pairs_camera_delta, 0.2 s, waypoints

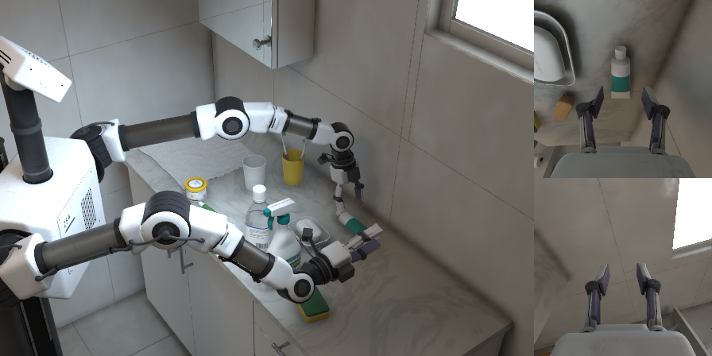R 241 136 1565, 83 -43 34, -3 -65 -76, 45. L 245 72 2040, 20 85 48, 79 -43 44, 63. Camera 1346, 0 -81 -59

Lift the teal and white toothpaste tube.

R: position x=+1 y=+9 z=+6 rotation rx=-0.5 ry=+0.3 rz=-0.2 | L: position x=+0 y=+9 z=+6 rotation rx=+0.3 ry=+0.6 rz=+0.6
